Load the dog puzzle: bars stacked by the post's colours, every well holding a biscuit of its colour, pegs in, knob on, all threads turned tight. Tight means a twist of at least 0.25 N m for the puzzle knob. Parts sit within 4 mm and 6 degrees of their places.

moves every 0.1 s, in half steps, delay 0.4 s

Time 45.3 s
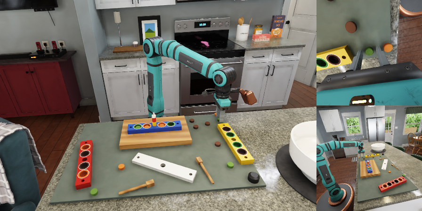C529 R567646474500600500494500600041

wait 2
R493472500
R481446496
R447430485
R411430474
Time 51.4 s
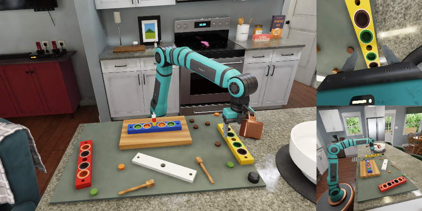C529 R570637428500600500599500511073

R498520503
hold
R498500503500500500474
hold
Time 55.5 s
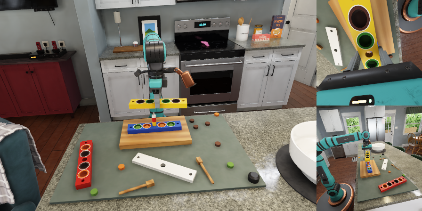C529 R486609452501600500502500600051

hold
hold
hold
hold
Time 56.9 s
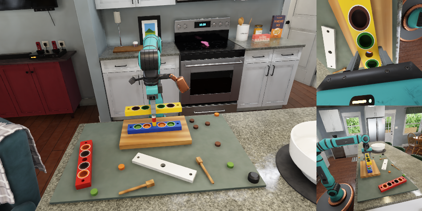C529 R483615452500600500494500600051

R499534502
R499538502
R498546503
R499558504
R501564503
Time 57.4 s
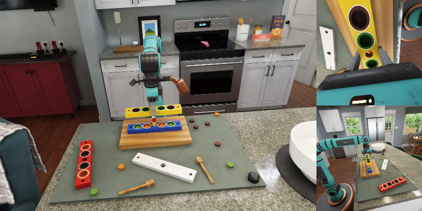C529 R483619452500600500495500600051

R501560503
R499548502
R499528502
hold
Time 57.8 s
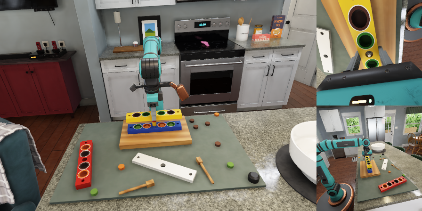C529 R483626453500600500495500600051

hold
hold
R501498503
hold
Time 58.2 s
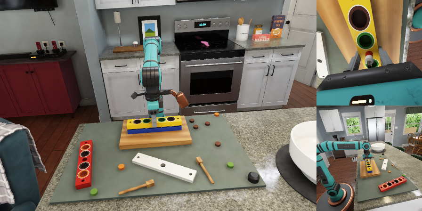C529 R483634452500600500495500600051

R501498503500500500516
hold
hold
hold
R499494502
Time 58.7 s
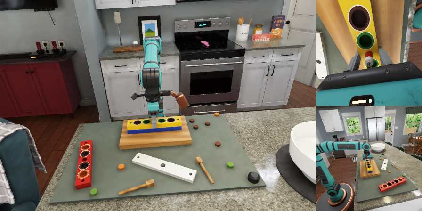C529 R483634453500600500495500600053

R499472502
R503446502
R530426506
R561424511
R598448517
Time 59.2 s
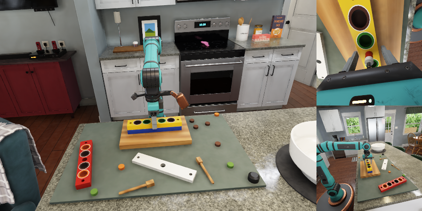C529 R483634452500600500495500600067

R624478521500500500474
R642504523
R650518526
R653526526
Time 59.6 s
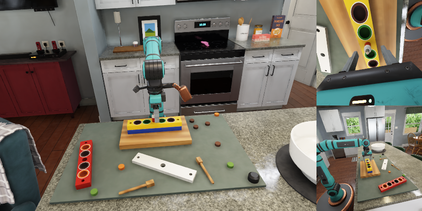C529 R490623453500600500495500600067

R650534526
R639546524
R620558520
R586564516
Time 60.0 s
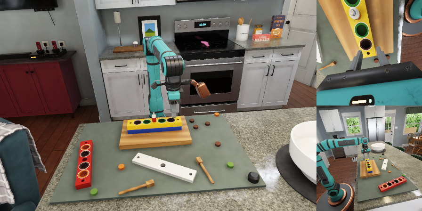C529 R512625457499600500495500600041

R551562511
R524544507
hold
hold
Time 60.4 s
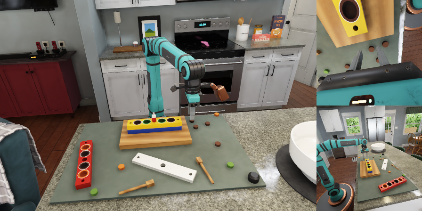C529 R531633460499600500495500600041

hold
hold
hold
R498514503498498499500
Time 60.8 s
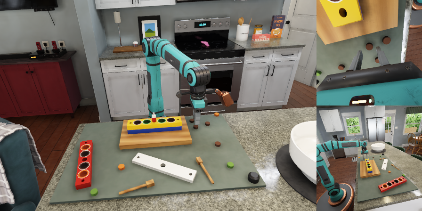C529 R534638460500600500495500600041

R499530504
R499540504
R501538503
R499526502
hold
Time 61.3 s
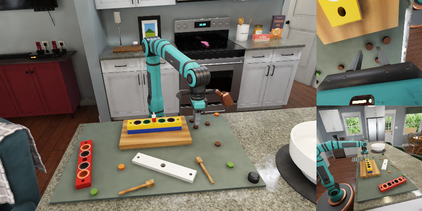C529 R534640460500600500494500600041

hold
R498498503500500500482
hold
hold
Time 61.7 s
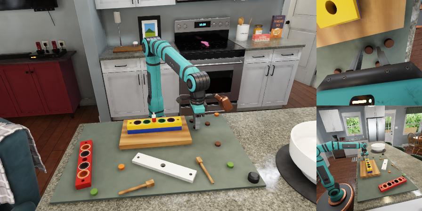C529 R534645460500600500494500600041

hold
R499498502
hold
hold
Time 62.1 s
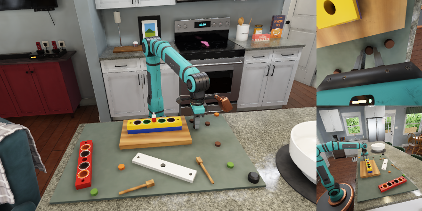C529 R534646460500600500494500600024

R499470502
R494442501
R481404499
R463384497
R433386488
R403402482
R376432475
R365458474
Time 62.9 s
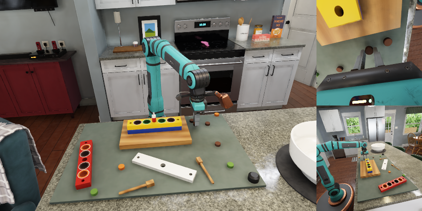C529 R533637460500600500494500600024

R375488477
R398512483
R432528489
R463536494
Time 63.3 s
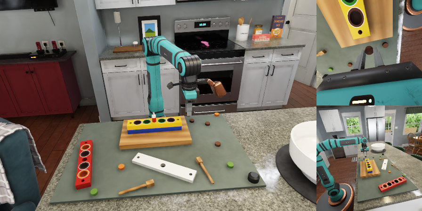C529 R519623457501600500494500600024

R484536499
R494532501
R499522502
hold
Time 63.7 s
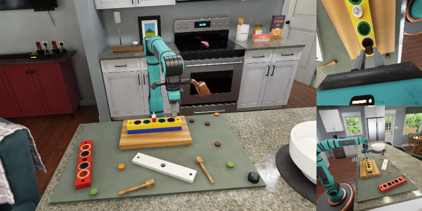C529 R504624454501600500494500600024

R499504502
hold
hold
hold
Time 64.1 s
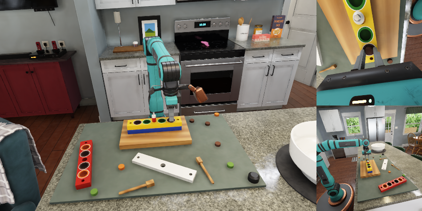C529 R503629454500600500494500600024

R501498503500500500509
hold
hold
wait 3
R501494503
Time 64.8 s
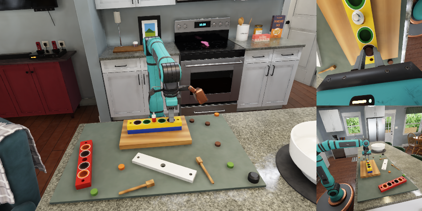C529 R503630454500600500494500600024

R506474509
R519454518
R549456541
R580474563
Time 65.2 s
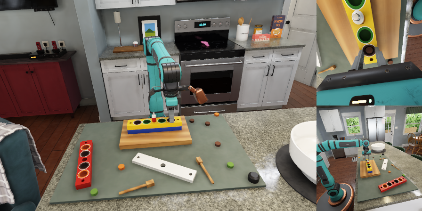C529 R503630454500600500494500600033

R605500580
R615522590500500500508
R610544586
R597560577
